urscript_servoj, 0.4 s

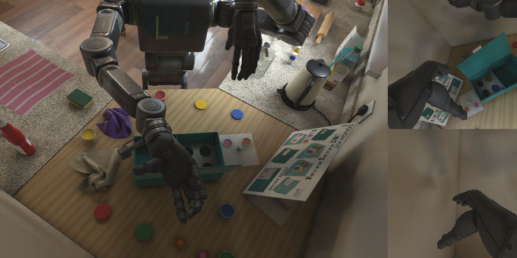R joints 100 9 -86 40 -12 -19 -40, 806 -101 554, 72 -23 66, 61 66 -44, 96, tips 15 -12 123, 21 106 124, 4 106 125, -13 107 122, -28 104 102. L joints 115 30 -59 97 82 -115 62, 419 125 488, 0 0 -100, -100 0 0, 96, tips 15 12 123, 21 -106 124, 4 -106 125, -13 -107 122, -28 -104 102. Torso joints 393. Base. Camera 940 -119 988, -50 17 -85, 13 98 12
servoj([1.7492, 0.1518, -1.5061, 0.6949, -0.2161, -0.3327, -0.6992]) # right
rq_move(0) # right
set_thumb([0.015, -0.012, 0.123]) # right
set_index([0.021, 0.106, 0.124]) # right
set_middle([0.004, 0.106, 0.125]) # right
set_ring([-0.013, 0.107, 0.122]) # right
set_little([-0.028, 0.104, 0.102]) # right
servoj([2.0015, 0.5293, -1.0350, 1.6975, 1.4248, -2.0105, 1.0866]) # left
rq_move(0) # left
set_thumb([0.015, 0.012, 0.123]) # left
set_index([0.021, -0.106, 0.124]) # left
set_middle([0.004, -0.106, 0.125]) # left
set_ring([-0.013, -0.107, 0.122]) # left
set_little([-0.028, -0.104, 0.102]) # left
set_torso([0.393])
set_base([0.000, 0.000, 0.0000])

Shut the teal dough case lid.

servoj([1.7839, 0.0874, -1.4817, 0.6944, 0.2855, -0.6649, -0.1661]) # right
servoj([2.0000, 0.5300, -1.0353, 1.6981, 1.4241, -2.0094, 1.0867]) # left
